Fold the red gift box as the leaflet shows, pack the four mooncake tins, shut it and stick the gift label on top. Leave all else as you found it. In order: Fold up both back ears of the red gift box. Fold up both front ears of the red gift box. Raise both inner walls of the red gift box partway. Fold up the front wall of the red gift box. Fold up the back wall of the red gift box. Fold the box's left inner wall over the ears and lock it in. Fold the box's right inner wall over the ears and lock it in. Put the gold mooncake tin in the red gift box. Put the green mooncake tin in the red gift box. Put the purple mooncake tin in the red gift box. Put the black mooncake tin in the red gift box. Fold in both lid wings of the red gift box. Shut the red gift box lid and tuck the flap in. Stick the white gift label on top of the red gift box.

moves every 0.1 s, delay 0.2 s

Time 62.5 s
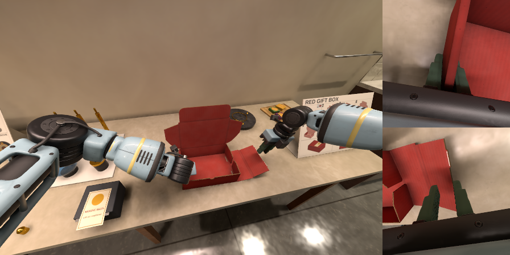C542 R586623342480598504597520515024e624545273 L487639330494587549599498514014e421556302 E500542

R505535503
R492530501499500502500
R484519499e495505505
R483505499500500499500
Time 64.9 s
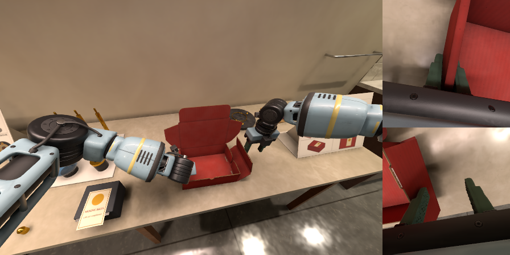C542 R567617339500600501599500514059e614538283 L486639330494587549599498514014e421556302 E500542

R470506498507500501500
R472508499511500502500
R479508500510500502500
R490506501
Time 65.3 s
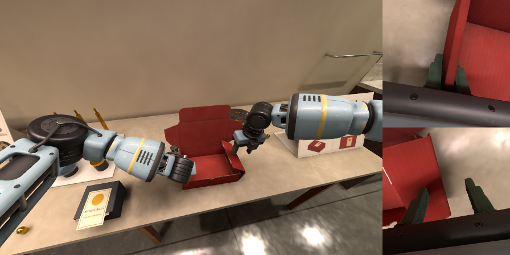C542 R554618337499600508599500514059e609536286 L487639330494587549599498514014e421556302 E500542

hold
hold
hold
R495512502507500501491
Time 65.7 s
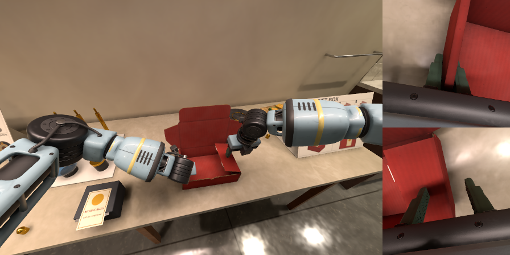C542 R549619337498598518599500514059e608537287 L486639330494587549599498514014e421556302 E500542

R492521503514500503500
R494528503516500503500e505514498
R500529505517500503500e506518497
R504530506517500503500
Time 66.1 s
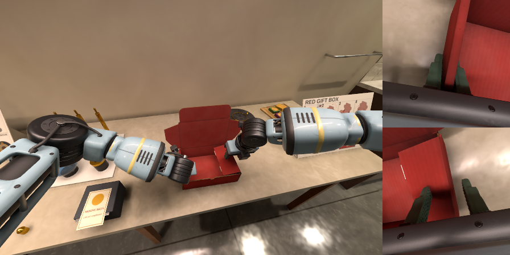C542 R547624337496595530599500514050e609539287 L487639330494587549599498514014e422556302 E500542

R508527505515500503500
R507517504510500502500
hold
hold
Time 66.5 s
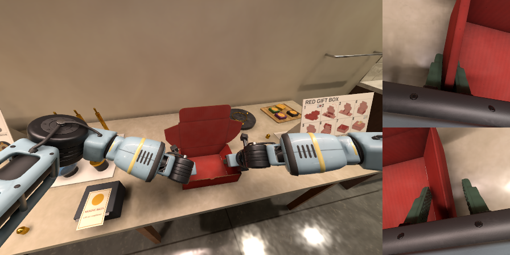C542 R548634338493586550599500514050e613548284 L487639330494587549599499514014e422556302 E500542

hold
hold
R503502503500500500460
R505502503500500500460
R505502503500500499460
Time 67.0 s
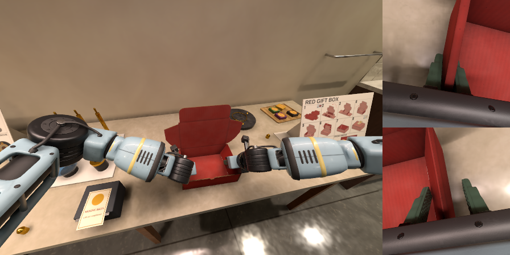C542 R548635338492585553599500515050e614550283 L487639330494587549599498514014e422556302 E500542

R507501504500501498464
hold
hold
hold
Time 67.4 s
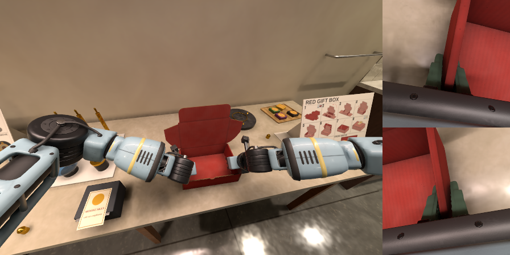C542 R548636338491585552599501516012e614550283 L487639330495587549599498514014e422556302 E500542

hold
hold
R506499504499500502500
R506500504499500502507
